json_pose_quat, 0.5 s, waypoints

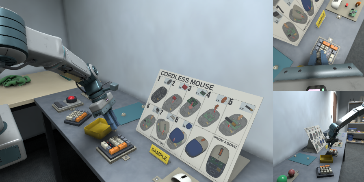R 475 -221 92, 27 -38 -89, -83 -56 -1, 14. Camera 138 -791 505, 57 73 -38, 79 -62 -1
{"arm": {"position": [0.475, -0.221, 0.092], "rotation": [0.108, 0.859, -0.454, 0.212], "gripper": 0.014}}

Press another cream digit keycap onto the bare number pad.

{"arm": {"position": [0.443, -0.259, 0.075], "rotation": [0.158, 0.719, -0.654, 0.175], "gripper": 0.013}}
